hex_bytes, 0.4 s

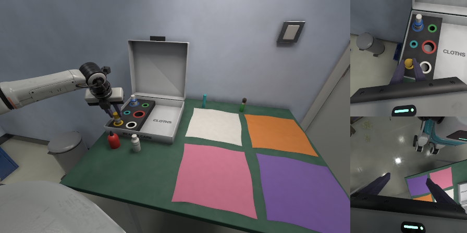R 385 22 -39, 0 100 0, -79 0 62, 128. L -272 408 580, -6 89 45, 99 0 13, 27. Base. Head 38 36. Camera 495, 0 59 81, 100 0 0

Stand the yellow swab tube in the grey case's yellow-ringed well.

8008008008008008000007F07FE81F8008008009BE800800800800800
